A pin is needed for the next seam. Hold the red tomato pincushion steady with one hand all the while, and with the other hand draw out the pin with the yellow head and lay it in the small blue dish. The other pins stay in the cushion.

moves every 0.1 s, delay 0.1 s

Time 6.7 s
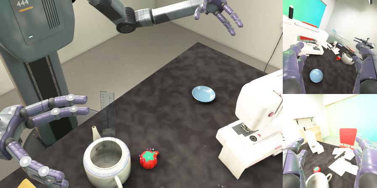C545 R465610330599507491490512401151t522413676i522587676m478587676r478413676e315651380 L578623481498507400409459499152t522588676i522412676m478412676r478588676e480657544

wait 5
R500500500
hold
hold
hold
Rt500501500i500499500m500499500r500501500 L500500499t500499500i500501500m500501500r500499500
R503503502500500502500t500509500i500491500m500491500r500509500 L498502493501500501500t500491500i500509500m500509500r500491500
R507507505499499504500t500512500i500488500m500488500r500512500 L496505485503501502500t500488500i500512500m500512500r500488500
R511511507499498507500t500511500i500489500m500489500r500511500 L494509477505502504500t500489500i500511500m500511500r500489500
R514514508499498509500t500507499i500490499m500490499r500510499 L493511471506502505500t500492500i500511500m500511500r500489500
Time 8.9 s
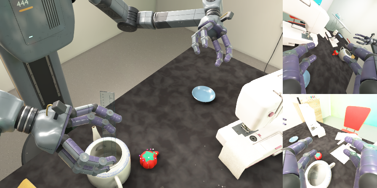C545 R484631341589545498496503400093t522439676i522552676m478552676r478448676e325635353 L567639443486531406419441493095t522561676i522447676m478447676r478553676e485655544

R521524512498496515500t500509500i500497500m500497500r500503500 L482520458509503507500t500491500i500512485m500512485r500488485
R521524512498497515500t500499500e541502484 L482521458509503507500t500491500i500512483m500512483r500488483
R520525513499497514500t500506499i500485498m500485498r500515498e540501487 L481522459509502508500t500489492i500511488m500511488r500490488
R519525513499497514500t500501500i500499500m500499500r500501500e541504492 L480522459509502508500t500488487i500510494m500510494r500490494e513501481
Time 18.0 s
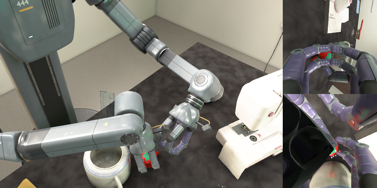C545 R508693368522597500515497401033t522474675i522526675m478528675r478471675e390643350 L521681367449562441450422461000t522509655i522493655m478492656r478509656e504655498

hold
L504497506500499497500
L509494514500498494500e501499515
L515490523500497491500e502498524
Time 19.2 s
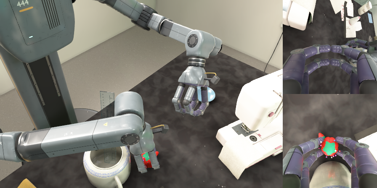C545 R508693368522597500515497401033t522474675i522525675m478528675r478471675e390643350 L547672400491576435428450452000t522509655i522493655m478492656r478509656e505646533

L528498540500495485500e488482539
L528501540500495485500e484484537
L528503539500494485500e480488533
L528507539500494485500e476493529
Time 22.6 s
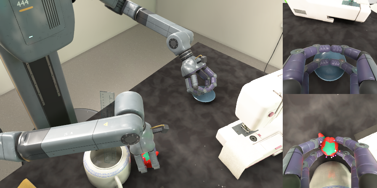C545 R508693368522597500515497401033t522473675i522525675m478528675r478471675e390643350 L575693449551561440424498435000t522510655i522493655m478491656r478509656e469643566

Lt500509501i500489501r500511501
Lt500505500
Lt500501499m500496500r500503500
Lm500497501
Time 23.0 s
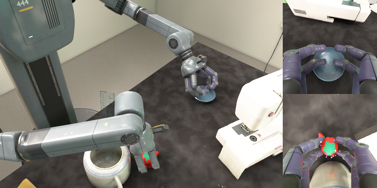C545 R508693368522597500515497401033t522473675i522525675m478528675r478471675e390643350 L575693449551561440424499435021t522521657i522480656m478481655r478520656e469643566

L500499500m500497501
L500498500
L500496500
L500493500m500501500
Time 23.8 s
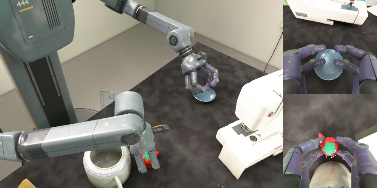C545 R508693368522598500515497401033t522473675i522525675m478528675r478471675e390643350 L575688450551561440424499435022t522520656i522480656m478479656r478520656e469642567

L495475506
L496480505
L498485503
Rm500496499 L499492501
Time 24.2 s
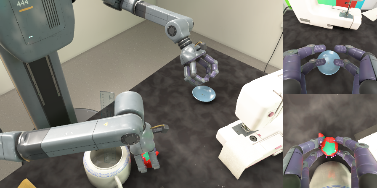C545 R508693368522597500515497401033t522473675i522525675m478528675r478471675e390643350 L573678452551561440424499435022t522520656i522480656m478479656r478521656e467639570

hold
hold
Ri500497499m500497499r500504499 L499497500501500502500t500504500i500495500m500496500r500504500
Rt500501500i500499500m500499500r500501500 L498493500504499503500t500513501i500487500m500488500r500513500
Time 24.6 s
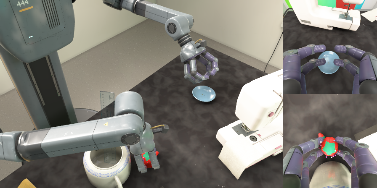C545 R508693368522598500515497401033t522473675i522525675m478528675r478471675e390643350 L572676452551561440424499435022t522520656i522480656m478479656r478521656e467639570

Rt500499500i500501500m500501500r500499500 L497489500506498503500t500516507i500480513m500480513r500520513
Rt500498500i500502500m500502500r500498500 L496486501508498504500t500521518i500480518m500480518r500520518
Rt500496500i500504500m500503500r500497500 L496484501509498505500t500523518i500477517m500477517r500523517
Rt500495500i500505500m500504500r500496500 L496485501509498506500
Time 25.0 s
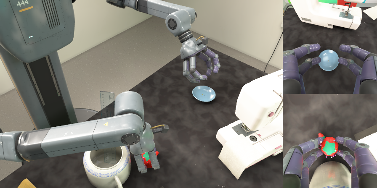C545 R508693368522597500515497401035t522472675i522527675m478530676r478469676e390643350 L571672453549569446426500433059t522538665i522460668m478460668r478540668e472636570

Rt500488500i500514500m500512500r500488500 L496484501509498506500m500492503
R500499500t500484501i500518501m500516500r500485500 L496484501510498505500
R499495500 L496485500510498505500
R497490500 L496485500509498506500
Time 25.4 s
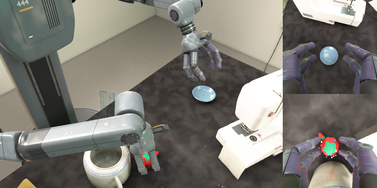C545 R508693368522598500515497401053t522463675i522536675m478537676r478462676e390643350 L569666454545578456428503431090t522554676i522446676m478446676r478554676e483629570

R496484500e499499499 L496485501509498505500
R496478500t500499500 L496487501508498504500
R495475500i500501500 L497489500506498504500
R497472499 L499492500505499503500
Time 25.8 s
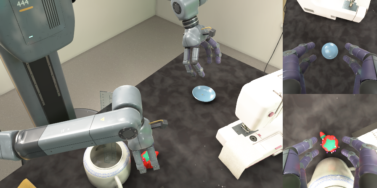C545 R507686368522597500515497401074t522453676i522547676m478547676r478453676e389642349 L567659454539587470430508429090t522555676i522446676m478446676r478554676e494620568

R499471500 L499496500
R502471500
R506472501e514492499
R508474501e516493501
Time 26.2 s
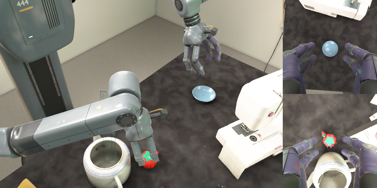C545 R506674368523597500515497401075t522453676i522547676m478547676r478453676e391638346 L566657455537589475430509429090t522555676i522446676m478446676r478554676e498616566

R508480500
R506487500
R503493500 L500500500
hold
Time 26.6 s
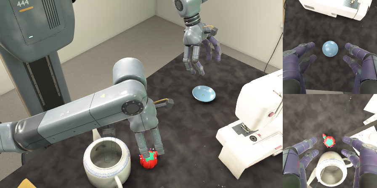C545 R510665368522598500515497401075t522453676i522547676m478547676r478453676e397635346 L567657455537589474430509429090t522555676i522446676m478446676r478554676e498616566

R500500500
hold
hold
hold
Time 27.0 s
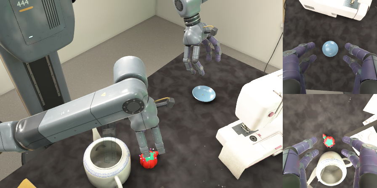C545 R510664368522598500515497401075t522453676i522547676m478547676r478453676e397634346 L567657455537589474430509429090t522555676i522446676m478446676r478554676e498616566

hold
hold
hold
hold
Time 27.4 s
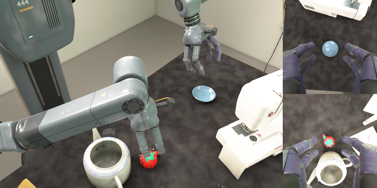C545 R510664368522597500515497401075t522453676i522547676m478547676r478453676e397634346 L567657455537589474430509429090t522555676i522446676m478446676r478554676e498616566

done
